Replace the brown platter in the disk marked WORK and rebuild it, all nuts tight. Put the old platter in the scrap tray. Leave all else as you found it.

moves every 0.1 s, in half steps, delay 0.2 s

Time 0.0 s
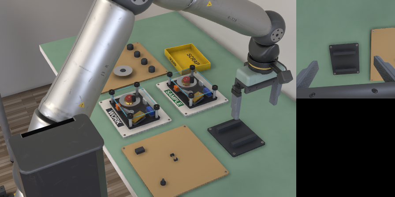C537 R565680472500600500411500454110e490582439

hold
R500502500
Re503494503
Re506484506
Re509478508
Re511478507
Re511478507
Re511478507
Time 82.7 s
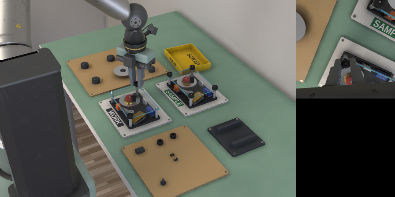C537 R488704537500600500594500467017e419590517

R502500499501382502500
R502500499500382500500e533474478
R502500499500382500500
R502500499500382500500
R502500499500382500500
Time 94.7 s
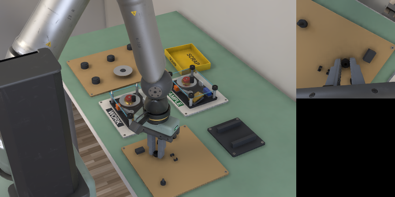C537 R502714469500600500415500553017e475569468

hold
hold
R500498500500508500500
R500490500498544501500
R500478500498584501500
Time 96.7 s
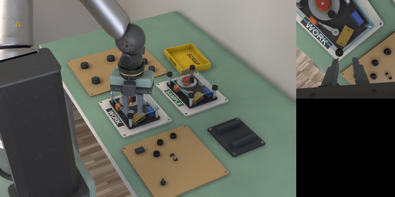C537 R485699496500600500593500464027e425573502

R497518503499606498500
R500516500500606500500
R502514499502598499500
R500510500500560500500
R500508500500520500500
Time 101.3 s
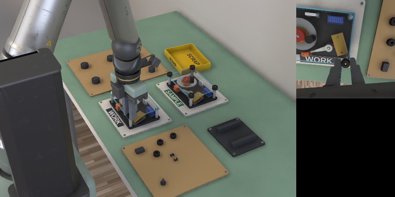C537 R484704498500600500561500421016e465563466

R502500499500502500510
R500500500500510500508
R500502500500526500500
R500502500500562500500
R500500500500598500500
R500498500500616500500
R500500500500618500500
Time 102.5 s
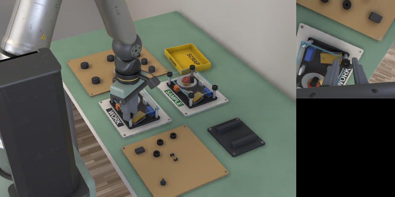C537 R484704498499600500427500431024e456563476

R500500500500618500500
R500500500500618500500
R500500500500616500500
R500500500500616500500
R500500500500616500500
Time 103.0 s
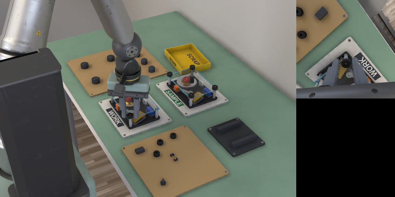C537 R484704498500600500407500536024e449564482

R500502500500616500500
R500502500500618500500
R500500500500618500500
R500498500500616500500
R500500500500618500500
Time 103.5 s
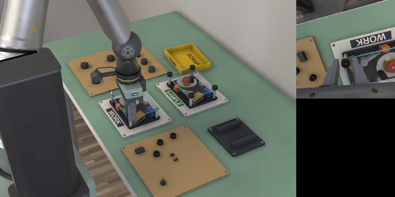C537 R484705498500600500492500600024e442566490

R500500500500618500500e460522539
R500500500500616500500
R500500500500618500500
R500500500500618500500
R500500500500616500500
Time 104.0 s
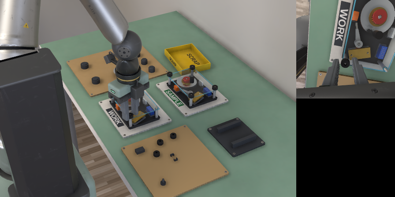C537 R484704498500600501586500551024e432572500

R500502500500616500500
R500502500498618501500
R500500500498618501500
R500500500499618498500
R500500500499616498500
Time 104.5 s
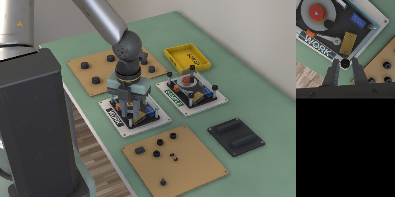C537 R484705498500600500583500444024e423580509

R500500500500608500500
R500500500500568500500
R500500500500524500500
hold
hold
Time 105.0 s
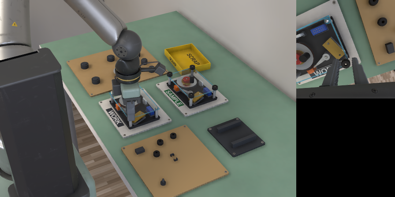C537 R484704498500600500512500401024e418586514

R500500500500490500488
R500500500500474500500
R500500500500436500500e511486488
R500500500500400500500
R500500500500386500500
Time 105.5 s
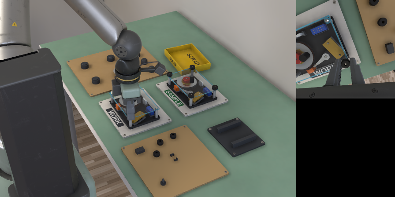C537 R484704498500600500527500404017e419585513

R500500500500384500495
R500500500500382500500
R500500500501382502500
R500500500501382502500
R500500500500382500500e533474468
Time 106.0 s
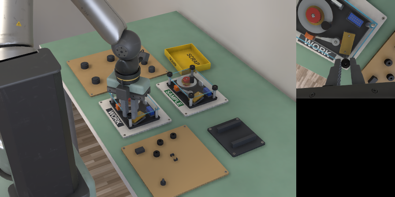C537 R484704498501600500598499479017e428575504

R500500500500382500500
R500500500501382502500
R502500499501382502500
R502500499500382500500
R502500499500382500500
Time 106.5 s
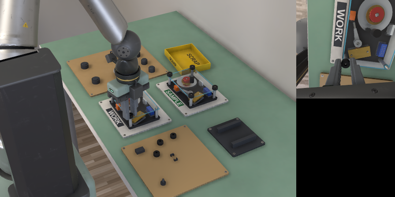C537 R484704498500600500561500579017e437568494

R502500499500384500500
R502500499500382500500
R502500499500382500500
R500500500500382500500
R500500500500384500500
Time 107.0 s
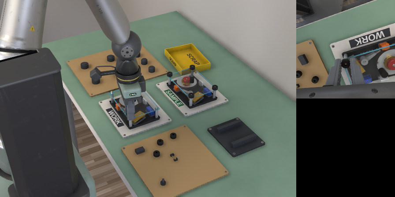C537 R484704498500600500455500589017e446565486

R501500502501382502500
R500500500501382502500
R500500500500384500500
R500500500500384500500
R500500500500382500500e519498481
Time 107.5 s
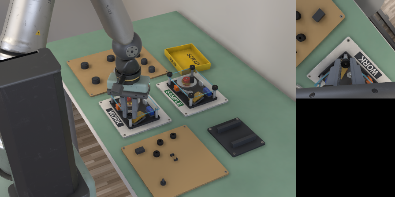C537 R484704498500600500400500499017e453563478

R500500500500382500500
R500500500500382500500
R500500500501382502500
R500500500501384502500
R500500500500384500500
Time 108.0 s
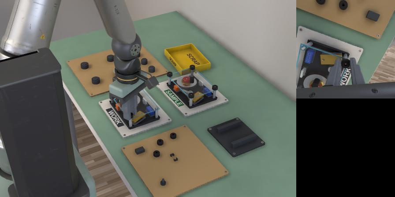C537 R484704498500600500458500409017e459563472

R500500500500382500500
R500500500500392500500
R500500500500434500500
R500500500500476500500
hold
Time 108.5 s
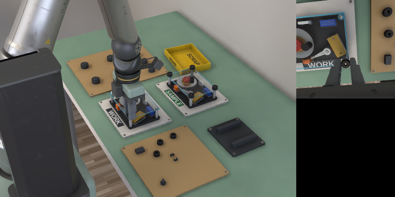C537 R484704498501600500557500418017e464563467

hold
R500500500500512500510
R500500500500528500508
R500500500500562500500
R500500500500598500500e478498522
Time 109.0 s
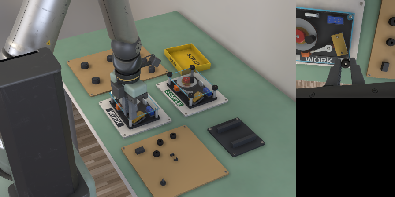C537 R484704498501600500556500417027e464563467

R500500500500616500500
R500500500500618500500
R500500500500618500500
R500500500500616500500
R500500500500616500500
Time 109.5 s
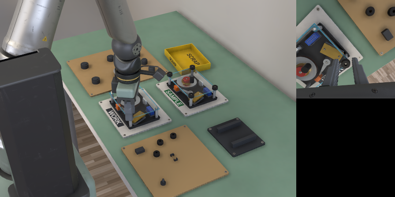C537 R484704498500600500464500407025e458563473

R500500500498616501500
R500500500498618501500
R500500500499618498500e472504528
R500500500499616498500
R500500500500616500500
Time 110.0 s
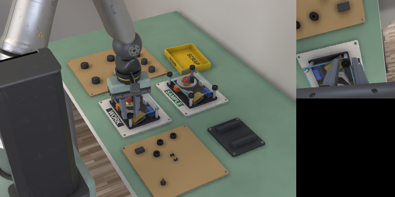C537 R484704498500600500400500492025e452563480

R500502500500616500500
R500502500500618500500
R500500500500616500500
R500498500500616500500
R500500500500618500500e465514533
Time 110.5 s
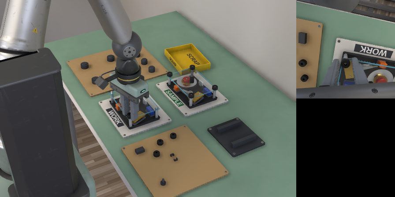C537 R484704498500600500449500586025e445565487

R500500500500618500500
R500500500500616500500
R500500500500616500500
R500502500498616501500
R500500500500618500500
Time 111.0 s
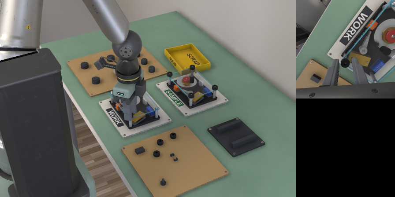C537 R484704498500600501555500583025e436569496

R500500500499618498500
R499500498499618498500
R498500501500618500500
R500500500500618500500
R500500500500618500500
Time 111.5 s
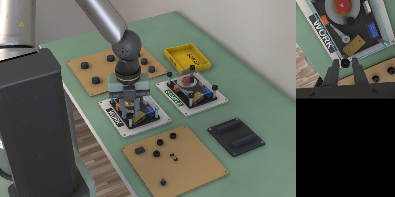C537 R484704498501600500599499486025e426576505

R500502500500616500500
R500502500500616500500e468540536
R500500500500610500500
R500500500500568500500
R501500497498524501500
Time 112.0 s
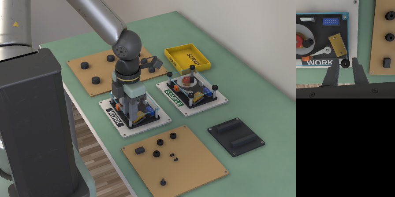C537 R484704498500600500532500405025e418586514

R500500500
hold
R500500500500498500487
R500500500502490499500
R500500500502474499500
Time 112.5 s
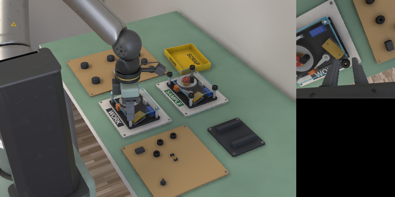C537 R484704498500600499512499401025e417587515

R500500500500438500500
R500500500500402500500
R500500500500384500500
R500500500500382500500
R500500500500382500500e530470471
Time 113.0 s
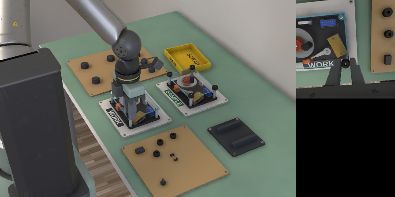C537 R484704498500600500563500423017e422581510

R500500500501382502500
R500500500501382502500
R500500500500382500500
R500500500500382500500
R502500499501382502500
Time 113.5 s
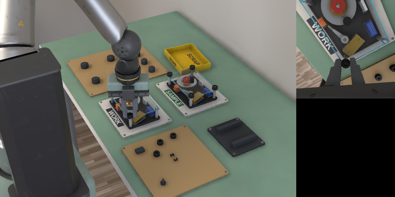C537 R484704498500600500597500523017e431572501

R502500499501382502500
R502500499500382500500
R502500499500382500500
R502500499500382500500
R502500499500384500500
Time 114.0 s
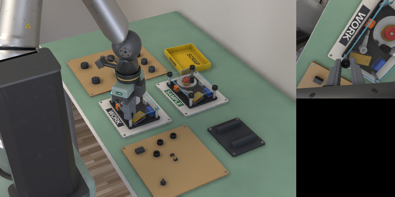C537 R484704498500600500521500598017e440567491

R502500499500382500500
R502500499500382500500
R503500501500382500500
R503500501500384500500
R501500502500384500500
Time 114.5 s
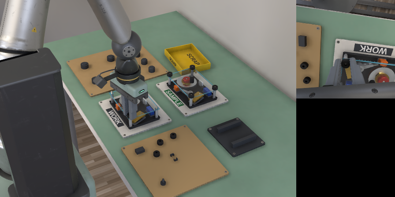C537 R484704498500600500421500561017e448564483

R501500502501382502500e520498478
R501500502501382502500
R501500502500382500500
R500500500500382500500
R500500500501384502500
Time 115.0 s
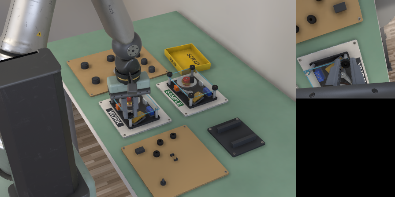C537 R484704498500600499411500455017e454563477

R500500500501384502500
R500500500500382500500
R500500500500382500500
R500500500501384502500
R500500500500392500500
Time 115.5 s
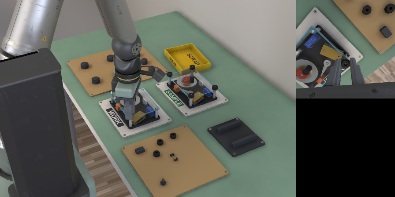C537 R484704498500600500502500400017e461563470

R500500500500432500500
R500500500500476500500
hold
hold
R500500500500512500510
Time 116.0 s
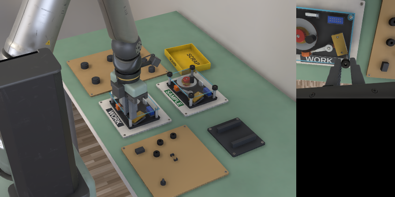C537 R484704498501600500561500421017e464563467

R500500500500528500508
R500500500500562500500
R500500500500598500500
R500500500500614500500
R500500500500616500500
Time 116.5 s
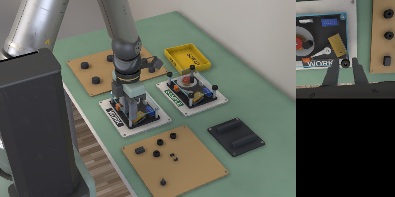C537 R484704498500600500530500405025e461563469

R500500500500616500500
R500500500500618500500
R500500500500616500500
R498500501498616501500
R498500501498616501500
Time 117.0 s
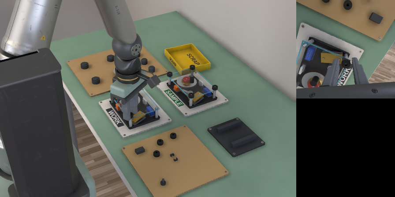C537 R484704498500600500427500431025e456563475

R500500500499618498500
R499500498499616498500
R500500500500616500500
R500500500500616500500e472508530
R500500500500616500500
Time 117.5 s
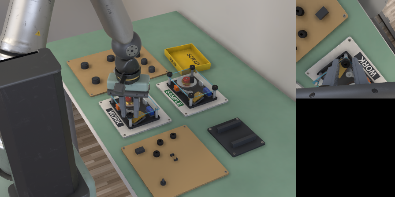C537 R484704498500600500406500535025e449563482

R500502500500616500500
R502502499500618500500
R500500500500618500500
R498500501500616500500
R500500500500616500500
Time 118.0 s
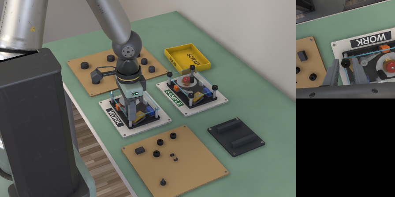C537 R484704498500600500491500600025e441566490

R500500500500616500500
R500500500500616500500
R500500500500616500500
R500500500500618500500e459530541
R500500500498618501500
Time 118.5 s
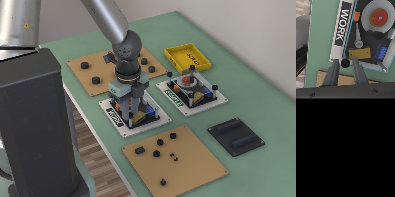C537 R484704498500600501585500553025e433571499

R500500500497618499500
R500500500499616498500
R500500500500616500500
R500502500500610500500
R500502500500568500500
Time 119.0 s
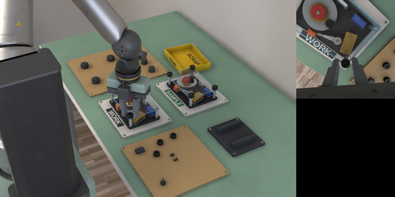C537 R484704498500600500584500446025e422580509

hold
hold
hold
R500500500500490500485
R500500500500474500500
